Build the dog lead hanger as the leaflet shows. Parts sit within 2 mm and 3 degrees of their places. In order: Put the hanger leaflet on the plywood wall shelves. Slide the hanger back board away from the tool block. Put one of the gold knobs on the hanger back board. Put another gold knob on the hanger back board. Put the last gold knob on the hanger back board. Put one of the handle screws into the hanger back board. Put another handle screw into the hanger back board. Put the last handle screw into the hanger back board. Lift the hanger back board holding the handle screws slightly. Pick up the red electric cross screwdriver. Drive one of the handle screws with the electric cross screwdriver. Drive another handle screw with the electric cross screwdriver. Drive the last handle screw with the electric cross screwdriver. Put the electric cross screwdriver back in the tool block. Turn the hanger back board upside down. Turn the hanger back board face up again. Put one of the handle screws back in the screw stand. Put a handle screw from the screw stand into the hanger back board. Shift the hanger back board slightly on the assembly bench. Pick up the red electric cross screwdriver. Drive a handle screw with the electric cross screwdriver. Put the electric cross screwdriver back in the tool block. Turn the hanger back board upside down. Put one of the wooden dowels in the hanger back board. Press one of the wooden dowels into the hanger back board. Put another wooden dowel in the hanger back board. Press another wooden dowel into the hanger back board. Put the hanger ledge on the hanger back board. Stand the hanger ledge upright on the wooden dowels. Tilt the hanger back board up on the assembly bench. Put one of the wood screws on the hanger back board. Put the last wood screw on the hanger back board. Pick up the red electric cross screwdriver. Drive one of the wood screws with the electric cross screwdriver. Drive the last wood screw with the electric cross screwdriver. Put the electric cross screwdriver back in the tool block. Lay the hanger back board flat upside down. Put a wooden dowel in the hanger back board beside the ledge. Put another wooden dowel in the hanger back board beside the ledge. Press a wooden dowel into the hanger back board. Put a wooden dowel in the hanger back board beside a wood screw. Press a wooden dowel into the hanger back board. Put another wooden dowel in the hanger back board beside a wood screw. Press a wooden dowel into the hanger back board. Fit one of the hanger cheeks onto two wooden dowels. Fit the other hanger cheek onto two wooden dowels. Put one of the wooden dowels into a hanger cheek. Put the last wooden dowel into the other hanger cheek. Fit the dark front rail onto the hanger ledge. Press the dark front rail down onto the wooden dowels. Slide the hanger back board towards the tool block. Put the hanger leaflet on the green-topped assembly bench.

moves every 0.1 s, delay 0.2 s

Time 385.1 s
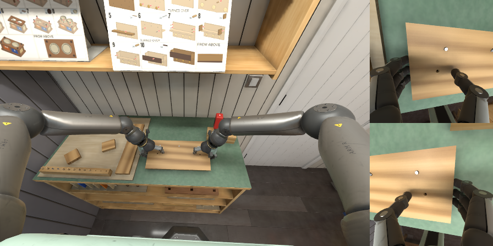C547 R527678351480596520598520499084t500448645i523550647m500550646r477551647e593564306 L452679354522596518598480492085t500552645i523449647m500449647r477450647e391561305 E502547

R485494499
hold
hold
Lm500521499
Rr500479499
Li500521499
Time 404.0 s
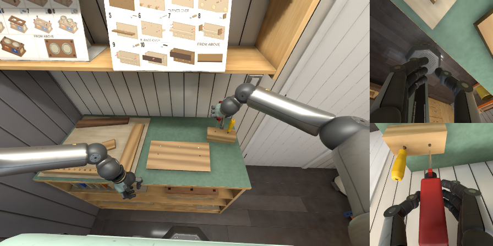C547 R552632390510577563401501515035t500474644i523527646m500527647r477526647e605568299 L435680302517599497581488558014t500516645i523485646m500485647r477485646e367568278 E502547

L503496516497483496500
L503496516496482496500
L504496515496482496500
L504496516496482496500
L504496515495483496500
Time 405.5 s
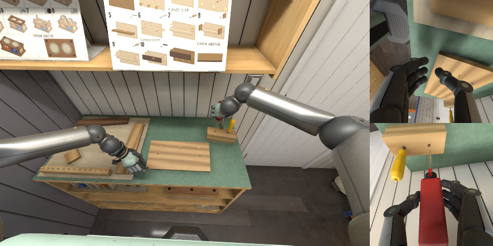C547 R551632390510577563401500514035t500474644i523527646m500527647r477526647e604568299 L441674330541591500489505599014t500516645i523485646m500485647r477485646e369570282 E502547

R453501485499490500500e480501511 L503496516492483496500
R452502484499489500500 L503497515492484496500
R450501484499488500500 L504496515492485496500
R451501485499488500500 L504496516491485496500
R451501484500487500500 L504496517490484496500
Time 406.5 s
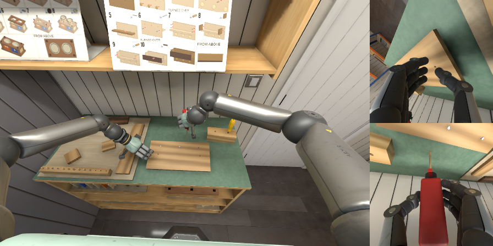C547 R501635377485578560403501474035t500474644i523527646m500527647r477526647e583571309 L445671349555584499440541569014t500516645i523485646m500485647r477485646e377574289 E502547

R452501485502490501500 L505495518490486496500
R454501485502490501500 L505496518490486496500
R459501486501491500500e472500503 L505495518489485496500
R466501488501492500500e475498502 L506495518489485496500
R478503492501495501500 L506495518489486496500
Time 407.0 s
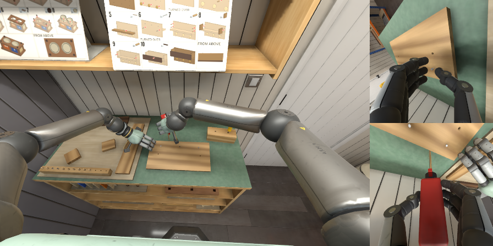C547 R476637370473577558410502456035t500474644i523527646m500527647r477526647e568573311 L448669358561579498429556544014t500516645i523485646m500485647r477485646e384577295 E502547

R489506495501497501500 L505496517489486496500
R497504497 L505497517490487496500
Rt500539479 L505501515492488497500
L503507510495492498500
L502511505
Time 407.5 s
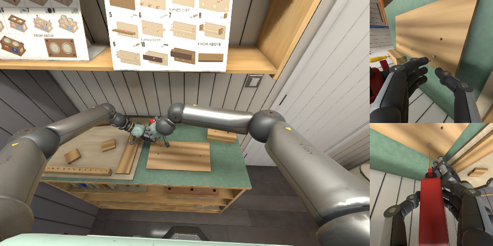C547 R462640367467576556416502446035t500474644i523527646m500527647r477526647e560574312 L450667370568573500427568508014t500516645i523485646m500485647r477485646e394580301 E502547

L501508502500499500500
hold
hold
L501499497
hold
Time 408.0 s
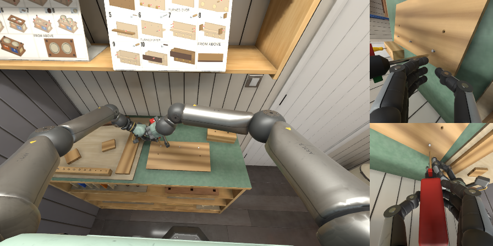C547 R462640367466576556416502446035t500474644i523527646m500527647r477526647e560574311 L451671374570572501428570499014t500516645i523485646m500485647r477485646e400582304 E502547

hold
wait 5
L502498497
hold
hold
L502504497
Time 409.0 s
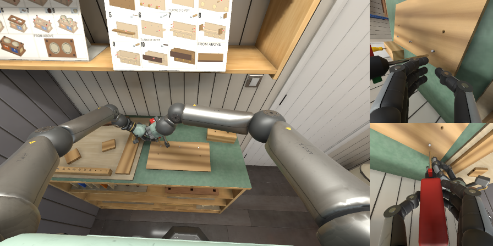C547 R462640367466576556416502446035t500474644i523527646m500527647r477526647e560574312 L451671374569572502428569499014t500516645i523485646m500485647r477485646e399582304 E502547

L503508496499500500500
L503509497
L502506498
L501504498
L501502498
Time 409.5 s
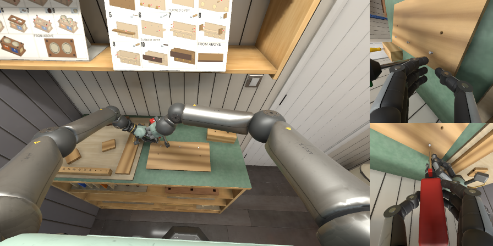C547 R462640367466576556416502446035t500474644i523527646m500527647r477526647e560574312 L451674373569572501428569498014t500516645i523485646m500485647r477485646e402584305 E502547

L501502498
R501499499 Lt500504501
L502502498t500505502
L502502498t500506502
L502502498t500507503
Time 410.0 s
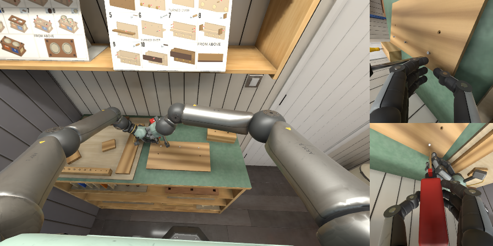C547 R462640367466576556416502446035t500474644i523527646m500527647r477526647e560574312 L451676374570572501428570498011t500513643i523485646m500485647r477485646e404584306 E502547

L502503498t500508503
Lt500510504
L502504497t500511504
Lt500512504
Lt500513504
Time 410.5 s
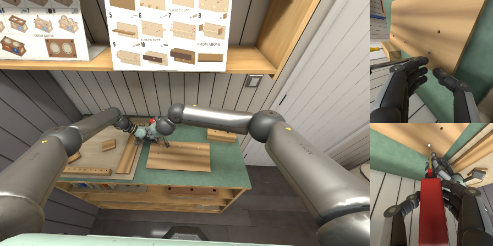C547 R462640367466576556416502447035t500474644i523527646m500527647r477526647e560574312 L451676374570572501428570499009t500512643i523485646m500485647r477485646e405585306 E502547

Lt500514505
Lt500515505
Lt500515505
Lt500516505
hold
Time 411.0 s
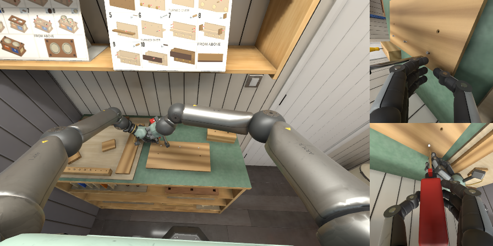C547 R462640367466576556416502447035t500474644i523527646m500527647r477526647e560574312 L451677375570572501428570499010t500513643i523485646m500485647r477485646e405585306 E502547

Lt500516504
Lt500517504
hold
Lt500517504
hold
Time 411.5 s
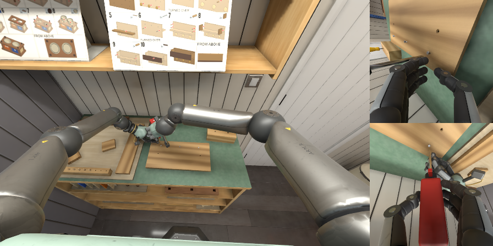C547 R462640367466576556416502446035t500474644i523527646m500527647r477526647e560574312 L451676375570572501428570499012t500515645i523485646m500485647r477485646e405585306 E502547

hold
L500505495
L500506495t500517504
L500507495
hold
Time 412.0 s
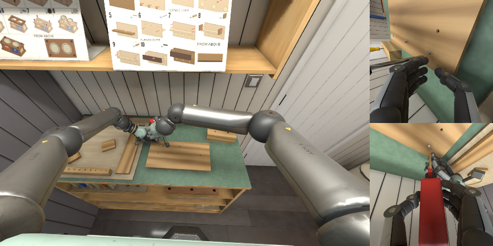C547 R462640367466576556416502446035t500474644i523527646m500527647r477526647e560574312 L451676375570572501428570499013t500516645i523485646m500485647r477485646e405585306 E502547

L500506495
hold
Rt500539480m500474490r500475490
Lt500516503
hold
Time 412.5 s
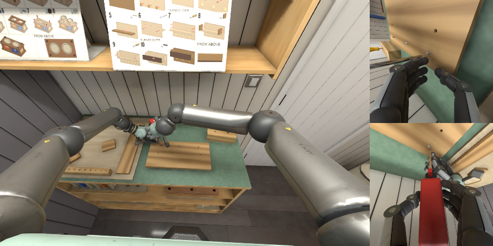C547 R462640367466576556416502446035t500474644i523527646m500527647r477526647e560574312 L451677375570572501428570499013t500516645i523485646m500485647r477485646e406585307 E502547

hold
hold
hold
hold
hold
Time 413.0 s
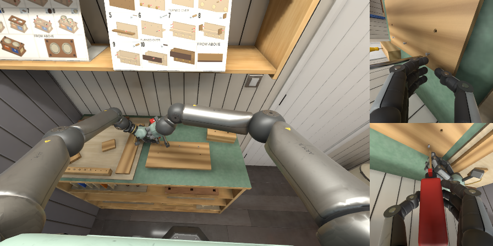C547 R462640367466576556416502446035t500474644i523527646m500527647r477526646e560574312 L451677375570572501428570499013t500516644i523485646m500485647r477485646e406585307 E502547

hold
hold
hold
Lt500516505
hold
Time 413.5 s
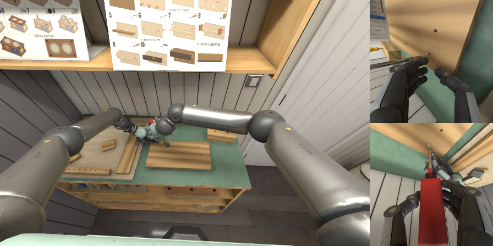C547 R462640367466576556416502446035t500474644i523527646m500527647r477526646e560574312 L451677375570572501428570499013t500516644i523485646m500485647r477485646e406585307 E502547

hold
hold
hold
hold
hold
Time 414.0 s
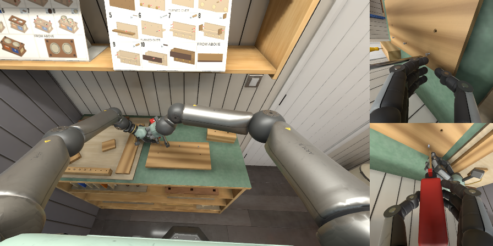C547 R462640367466576556416502446035t500474644i523527646m500527647r477526646e560574312 L451677375570572501428570499013t500516644i523485646m500485647r477485646e406585307 E502547

R503501498
R504504498
R504504498
R502502499 Lt500516504
R501501500
R500501500
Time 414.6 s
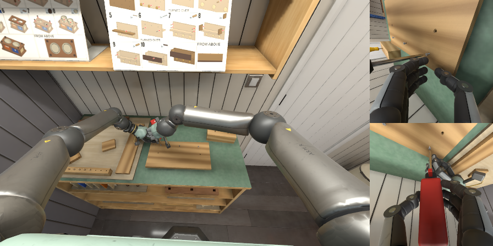C547 R463642367466576556416502447035t500474644i523527646m500527647r477526646e561575312 L451677375570572501428570499013t500516644i523485646m500485647r477485646e406585307 E502547

R500501499
R501502499
R501502499
R501502500
R501502500
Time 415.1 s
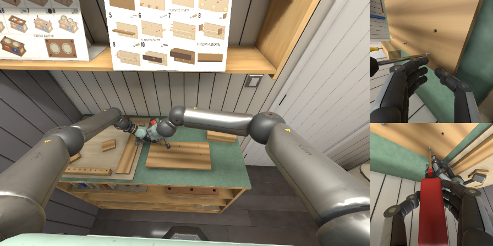C547 R462643367466576556416502446035t500474644i523527646m500527647r477526646e561576312 L451677375570572501428570499013t500516644i523485646m500485647r477485646e406585307 E502547

R501502499
R501503499 Lt500515504
hold
hold
hold
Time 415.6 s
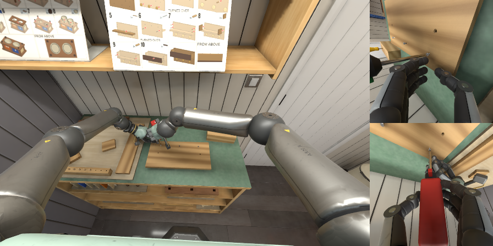C547 R462644367466576556415502447035t500474644i523527646m500526647r477526646e560576312 L451677375570572501428570499013t500516644i523485646m500485647r477485646e406585307 E502547

R501504500
R501505499
R502505499
hold
hold
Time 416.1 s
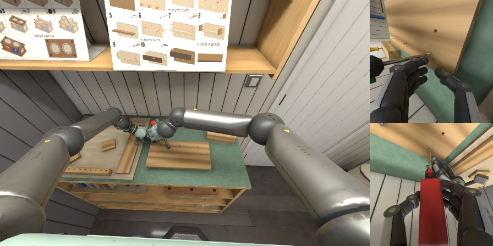C547 R462644368466576556415502447035t500474644i523527646m500526647r477526646e560577312 L451677375570572501428570499013t500516644i523485646m500485647r477485646e406585307 E502547

hold
hold
R501505499
hold
hold
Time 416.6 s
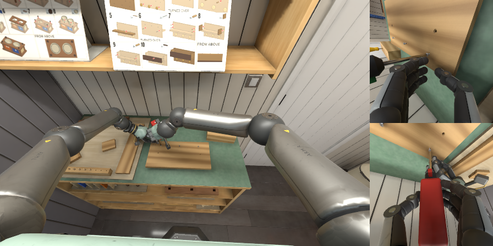C547 R462644368466575556415502447035t500474644i523527646m500526646r477526646e560577312 L451677375570572501428570499013t500516644i523485646m500485647r477485646e406585307 E502547

R502505499
hold
Lt500514503
R501505499
hold
